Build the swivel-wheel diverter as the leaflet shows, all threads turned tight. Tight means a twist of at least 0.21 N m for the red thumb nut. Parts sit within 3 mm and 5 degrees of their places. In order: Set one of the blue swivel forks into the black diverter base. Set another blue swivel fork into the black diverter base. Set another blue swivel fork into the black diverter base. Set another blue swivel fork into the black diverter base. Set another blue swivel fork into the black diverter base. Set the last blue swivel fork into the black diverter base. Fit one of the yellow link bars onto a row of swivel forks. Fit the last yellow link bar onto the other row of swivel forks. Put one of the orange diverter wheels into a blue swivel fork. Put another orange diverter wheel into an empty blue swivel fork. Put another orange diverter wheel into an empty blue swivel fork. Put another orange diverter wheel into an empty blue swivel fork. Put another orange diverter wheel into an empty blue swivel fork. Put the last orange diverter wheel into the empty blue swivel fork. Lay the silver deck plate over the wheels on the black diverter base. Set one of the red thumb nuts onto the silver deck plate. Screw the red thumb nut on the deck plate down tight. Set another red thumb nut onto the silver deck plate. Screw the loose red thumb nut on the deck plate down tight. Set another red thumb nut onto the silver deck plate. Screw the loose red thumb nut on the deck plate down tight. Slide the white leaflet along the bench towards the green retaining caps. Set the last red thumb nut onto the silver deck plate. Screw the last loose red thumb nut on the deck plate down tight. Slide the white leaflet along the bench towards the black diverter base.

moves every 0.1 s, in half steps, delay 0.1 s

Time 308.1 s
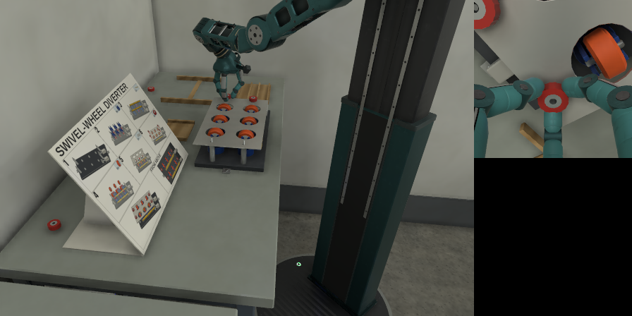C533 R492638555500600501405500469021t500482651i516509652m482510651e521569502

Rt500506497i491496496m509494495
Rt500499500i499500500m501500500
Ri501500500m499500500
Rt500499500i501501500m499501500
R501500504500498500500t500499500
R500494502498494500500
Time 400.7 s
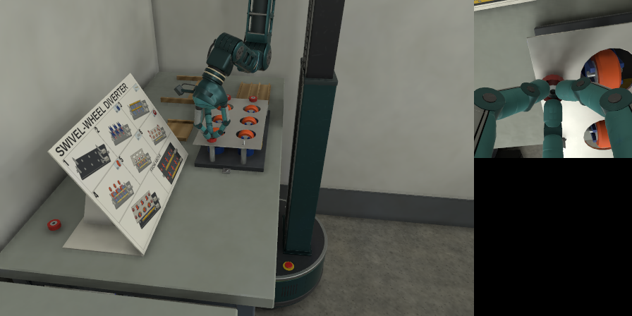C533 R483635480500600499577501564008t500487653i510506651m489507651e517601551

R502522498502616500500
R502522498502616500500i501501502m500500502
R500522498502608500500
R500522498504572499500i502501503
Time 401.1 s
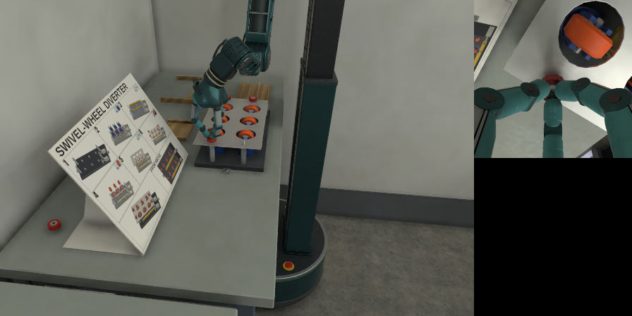C533 R483635480500600498599500489008t500487653i510506651m489506651e516599541

hold
Ri503502503m499500503
hold
Ri504502503
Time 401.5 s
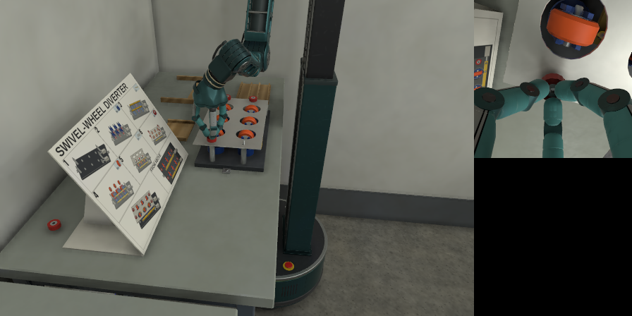C533 R483635480500600499595500469007t500487653i510506652m490506652e515597536

Rm498501502
R498522500m497502502
R498510502i504502503
R500496502502498502500
R500494500502462502500t500502499i505503503m496502502
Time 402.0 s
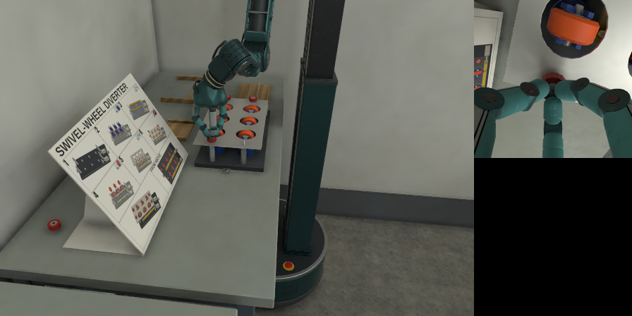C533 R483635480500600499595499469007t500486653i510506652m491505652e515597536

R500496500500418500500t500501500
R501498504500392500500i501501500m500500499
R501498506500388500500t500499500i500500499
R498500502498388500500i498499499m501499499
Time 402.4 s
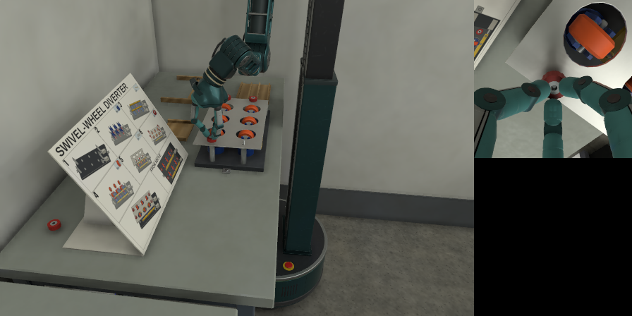C533 R483634480501600500598499518011t500488653i514508655m488507654e516600543

R498502500498392500500i498499498
R498514498498428502500
R500526498498476502500
R500524502500536500500
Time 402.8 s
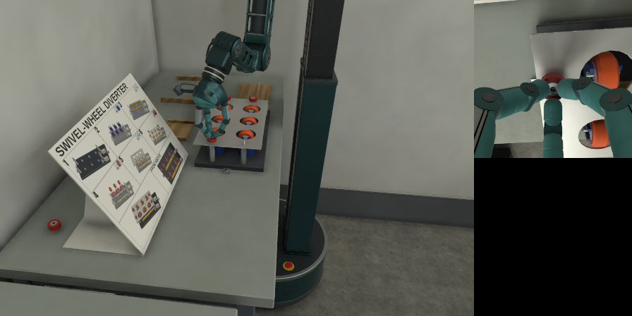C533 R483635480500600500563500578009t500487652i511507652m489506652e517601551

R500522502502584498500
R498522500504610497500
R498522500504616499500i501501502
R498522500502618500500
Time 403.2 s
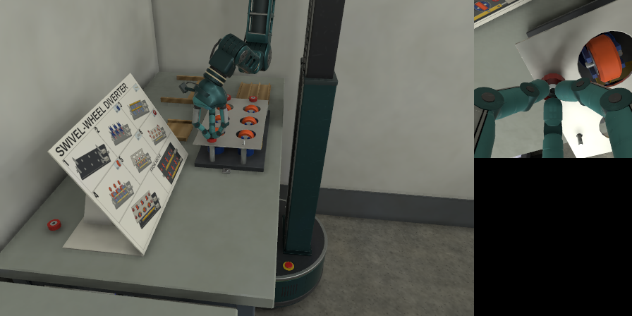C533 R483635480500600499591500542007t500487652i510506651m490506651e517601547

R498520500502614500500i502501503m498501503
R498508500504576499500m497502503
R498494500504528501500
R498492500502468502500t500501500i503502503
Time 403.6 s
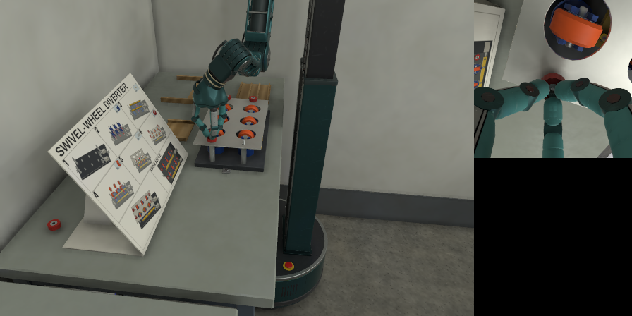C533 R483635480500600499596499472007t500487652i510505652m490506652e515597536

R500494502500418500500
R503498504500394500500i500500499m500500499
R501498504500388502500m501499499
R500500502500388500500
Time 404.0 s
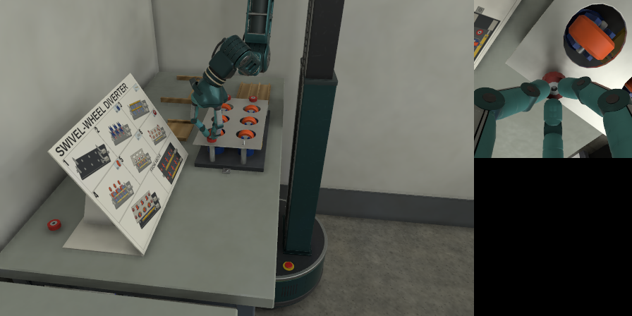C533 R483634480501600500598499518010t500488652i512507654m488507654e516600543

R498502500498392500500
R498514498498428500500
R498526498498474500500
R500524502500536500500
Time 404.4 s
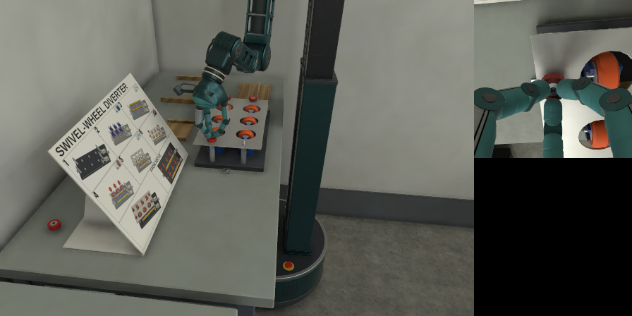C533 R483635480500600500563500577009t500488652i511507652m489506652e517601551

R500524502502584500500
R500522500504610497500
R500522500504616497500
R500522500502618500500
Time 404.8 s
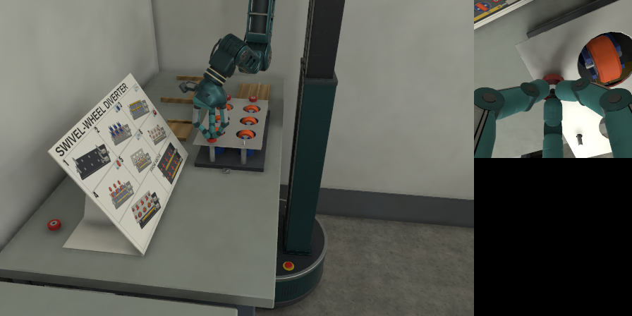C533 R483635480500600499591500542007t500487653i510506651m490506651e517601547

R500520500502612502500i502501502
R500508500502576502500i502501503m498501502
R498494498504528499500
R498492498502468500500m498501502
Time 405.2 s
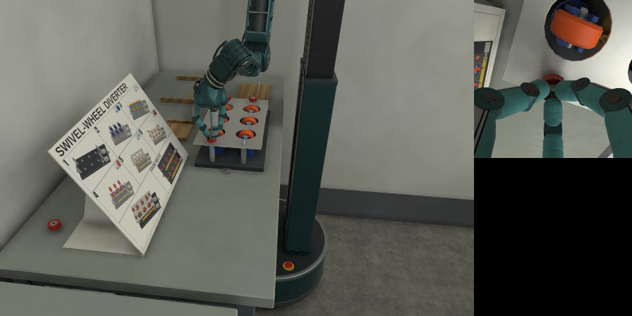C533 R483635480500600499596500472007t500487653i510506651m490506652e515598537

R500494500500418500500
R503498506500394502500i500500499m501500500
R501498506500388502500
R500500502500386500500
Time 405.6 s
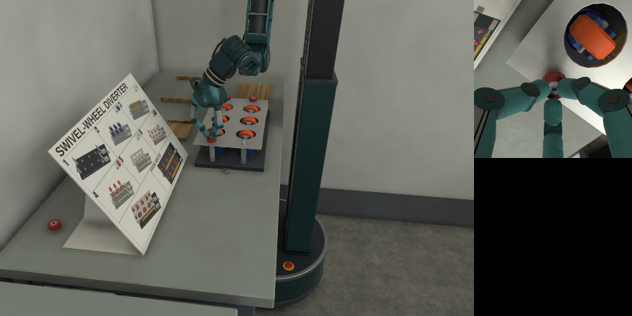C533 R483634480500600500598500518010t500487652i512507654m488507653e516600543

R498502498500392500500m500500499
R498514498498428500500m500500499
R498526500498476500500
R500524502500536500500
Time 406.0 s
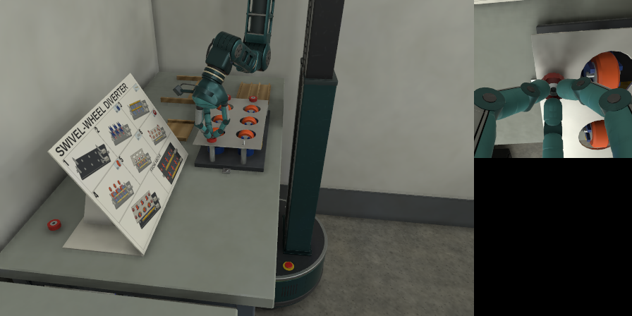C533 R483635480500600500563500578008t500487652i511506652m489506652e517601551

R500522502502584500500i500500501m500500501
R500522500502610498500
R502522500502618498500
R502522500502618500500i501501502
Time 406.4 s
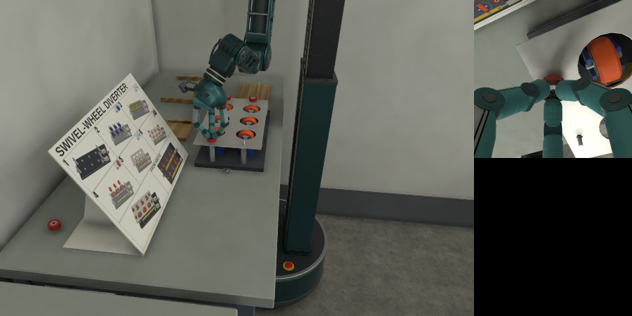C533 R483635480500600499591500542008t500487652i510506651m489506651e517601547

R500520498502612500500m500500502
R500508498502576500500m499500502
R500496498504528501500
R500494498502466502500i502501502
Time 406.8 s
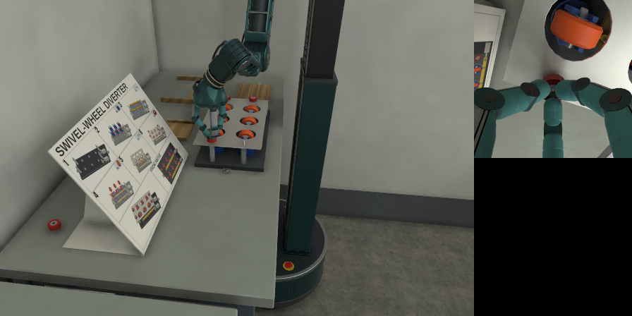C533 R483635480500600499596499471007t500487653i510506652m490506652e515598537

R500494500500418500500
R501496506500394500500i500500499
R501498506500388502500m500500499
R500500502500386502500
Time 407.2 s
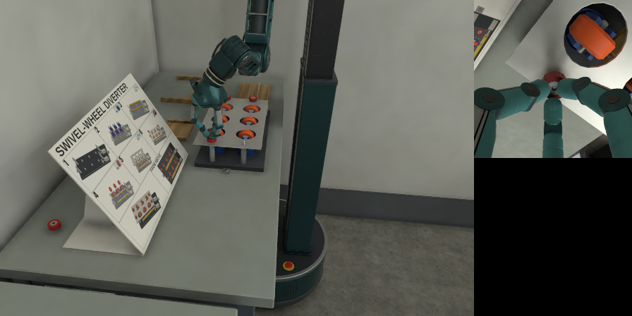C533 R483634480501600500598499518009t500487652i512507653m489506653e516600543

R498502498500392500500
R498514498498428500500
R498526500498476500500
R500522502500536500500
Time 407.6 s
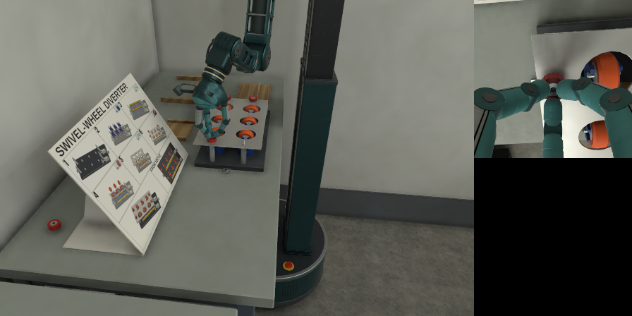C533 R483635480500600500563500578008t500487652i511506652m489506652e517601551

R500522502502584498500i500500501
R500522500502610498500m499501502
R500522500504618499500i502501502
R500522500504618499500i502501503
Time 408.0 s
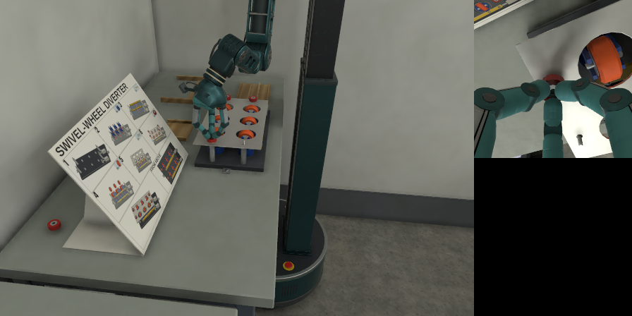C533 R483636480500600499591500542007t500488652i510506651m490506651e517601547

R500520500502612500500t500499500m498501503
R500520500502576500500
Ri503502503
R500522500504508501500i503502503m497502503
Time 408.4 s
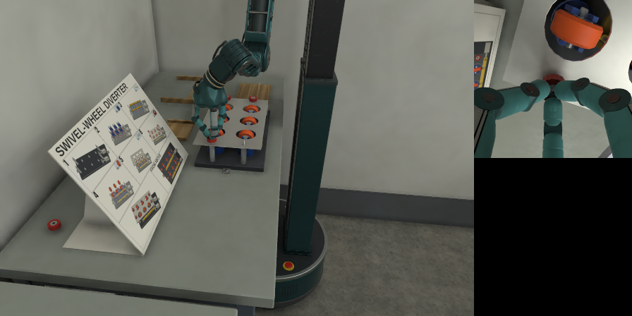C533 R483635480500600499596500471007t500487652i510506651m490506652e515598537

hold
Rm496502503
R498520500502502500500i504502503
R500508500i504503504
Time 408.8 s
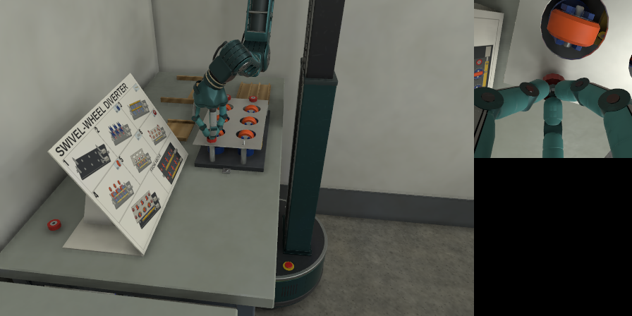C533 R483635480499600499595500469007t500487652i510506652m490506652e515597536

R500496500502498500500i505503504m495503503
R500494500502460500500m495503503
R500496500500418500500
R501498504500394500500m501499499
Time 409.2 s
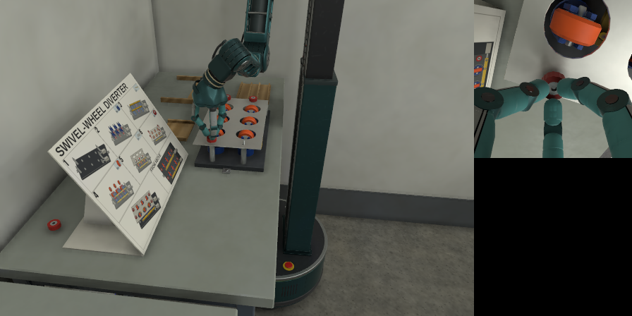C533 R483635480500600500598500480012t500487652i512507654m487508654e515598537

R501498506500388502500i502501500m503498498
R498500502498386502500i499500499
R498502498498392500500i497498498
R498514498500428500500i497498498
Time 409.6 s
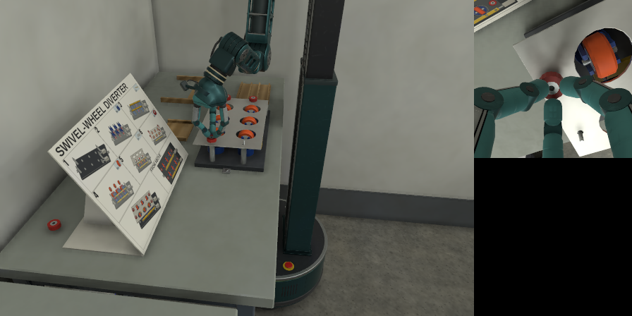C533 R483634481500600500583500556012t500487652i514508655m488507653e517601548

R500526500500476500500
R502524502500536500500
R502524502502584498500
R502524500502610498500
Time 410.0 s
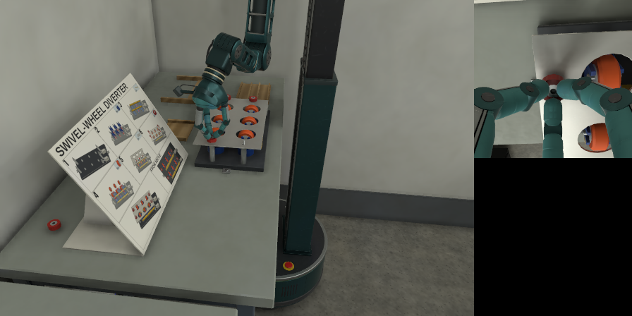C533 R483635480499600499569501572009t500487652i512507652m489506652e517601551

R502524500502618500500
R502524498502618500500
R500522498502612500500
R500510498502576500500
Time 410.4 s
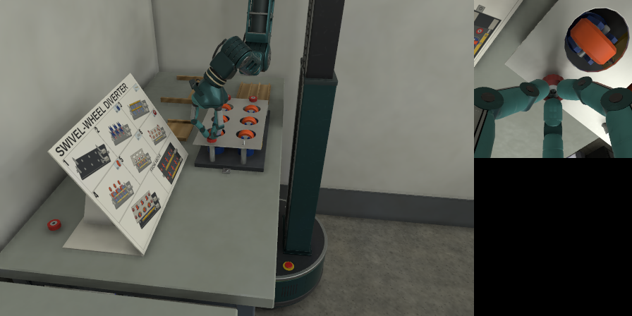C533 R483635480500600499600500501009t500487652i512507652m489506652e516599541

R500496498502528502500
R500494498502466502500
R500494500500418500500
R503496504500394500500
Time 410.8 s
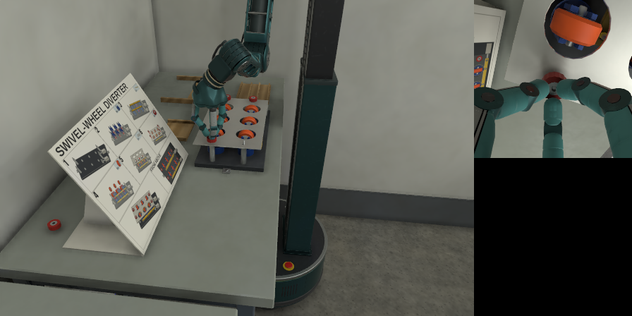C533 R483635480500600500598500480009t500487652i511506653m489506653e515598537

R501496506500388500500
R500500502500386500500
R498502498498392500500
R498514498498428502500
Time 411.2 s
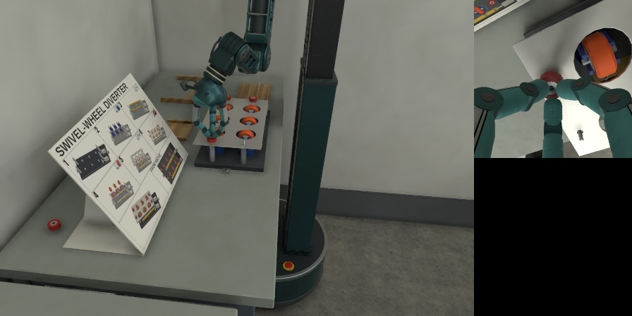C533 R483634481501600501583499556009t500487652i511506653m489506653e517601548

R498526500498476502500
R500524502500536500500
R500524502502584498500
R500522500502610498500
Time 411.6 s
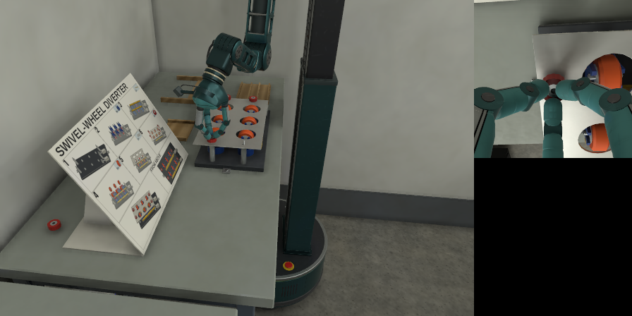C533 R483635480499600499569501572008t500487652i510506652m490506652e517601551

R498522500502618500500i502501502m498501502
R498522500502618500500i503502502
R498520500502612500500t500501500
R498508500504576499500m497502502
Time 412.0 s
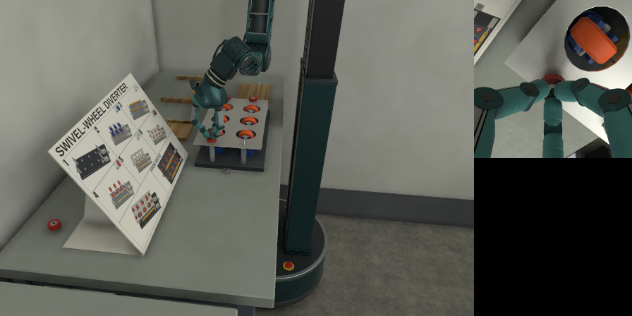C533 R483636480500600498600500501007t500487652i509505651m490506651e516599541

R498494500504528499500i504502503
R498492500502468502500m497502503
R500494502500418502500m498501501
R503496504500394500500i499500499m501500499
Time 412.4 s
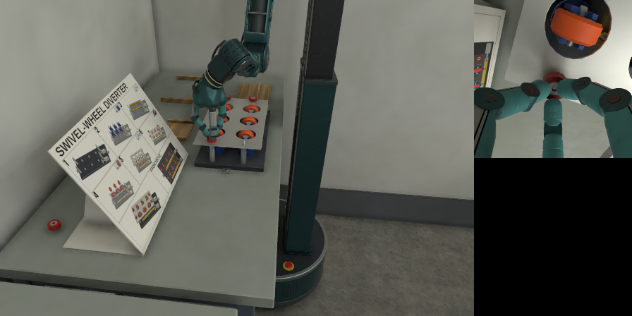C533 R483635480500600500598500479010t500488652i512507653m488507653e515598538

R503498504500388500500
R500500502500386500500
R498502498498392502500
R496514499498428502500
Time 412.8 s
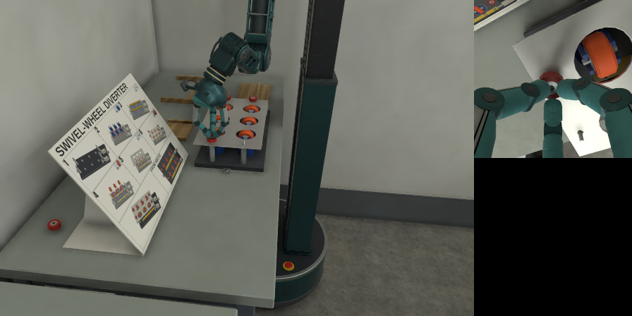C533 R484634481501600501583499556009t500488652i511507652m489507652e517601548

R498526500500476500500
R500522502500536498500
R502522502502584498500i500500501m500500501
R500522500502610500500
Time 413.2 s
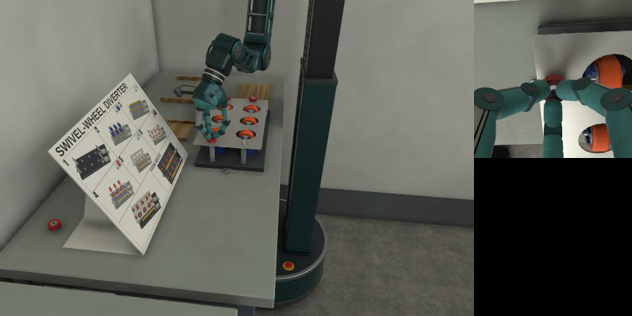C533 R483636480500600499569501572008t500488652i510506651m489506651e517601551

R500522500502616500500m499500502
R500522500502618500500i502501502
R500520500502614500500i502501503m499501503
R500508500504576499500
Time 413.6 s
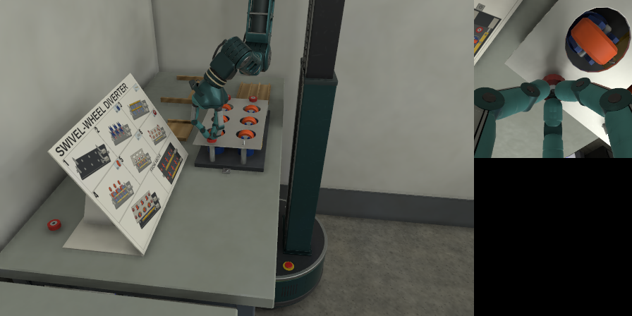C533 R483636480500600498600500502007t500487652i510506651m490506651e516599542

R500494498504528499500i503502503
R500492500502468500500i504502503
R500494502500418500500
R501498506500394502500i500500499m500500499
